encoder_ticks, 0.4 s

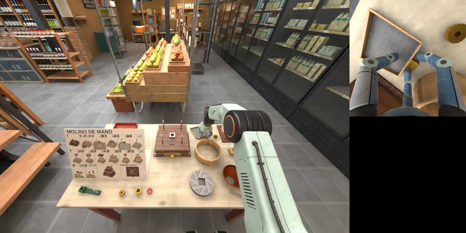R joints 1 50 69 4 44 158, 630 -2 19, 12 4 -99, -94 -32 -12, 46, tips 0 -31 147, 27 16 146, -27 16 146. Torso joints 222. Base. Head 0 41. Camera 60 210 717, 75 0 -66, 0 -100 0
2060,2622,2829,2090,2553,3845,46,0,-31,147,27,16,146,-27,16,146,222,0,0,2048,2047,2519

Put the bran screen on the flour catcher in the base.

2060,2626,2831,2090,2546,3844,40,0,-25,147,24,13,147,-23,13,147,222,0,0,2048,2047,2519
